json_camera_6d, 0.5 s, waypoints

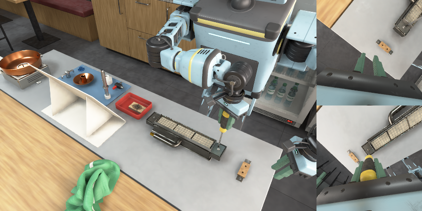R 244 64 823, 1 74 67, -55 -55 62, 29. L 387 214 730, -36 65 67, 15 -67 73, 24. Base. Camera 802, -1 -74 -67
{"right": {"position": [0.244, 0.064, 0.823], "rotation": [-0.834, 0.380, -0.401, -0.552, -0.555, 0.622], "gripper": 0.029}, "left": {"position": [0.387, 0.214, 0.730], "rotation": [-0.922, -0.363, -0.137, 0.155, -0.669, 0.727], "gripper": 0.024}, "base": [0.000, 0.000, 0.000]}

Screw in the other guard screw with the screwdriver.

{"right": {"position": [0.245, 0.064, 0.823], "rotation": [0.169, 0.659, -0.733, -0.986, 0.123, -0.117], "gripper": 0.000}, "left": {"position": [0.386, 0.213, 0.730], "rotation": [-0.922, -0.363, -0.138, 0.155, -0.669, 0.727], "gripper": 0.024}, "base": [0.000, 0.000, 0.000]}
